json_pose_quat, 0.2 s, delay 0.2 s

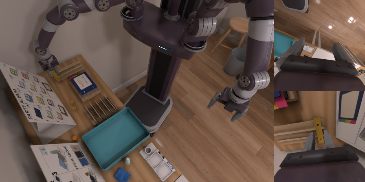R 482 -487 847, 0 0 -100, 96 -26 0, 32. L 302 452 1110, 0 0 -100, 0 100 0, 94. Base. Camera 806 318 1765, -48 -27 -83, -56 82 6
{"right": {"position": [0.482, -0.487, 0.847], "rotation": [0.000, -0.795, -0.607, 0.003], "gripper": 0.032}, "left": {"position": [0.302, 0.452, 1.110], "rotation": [0.001, 0.000, -1.000, 0.000], "gripper": 0.094}, "base": [0.000, 0.000, 0.000]}

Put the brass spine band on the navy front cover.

{"right": {"position": [0.482, -0.488, 0.840], "rotation": [0.000, -0.797, -0.604, 0.003]}}
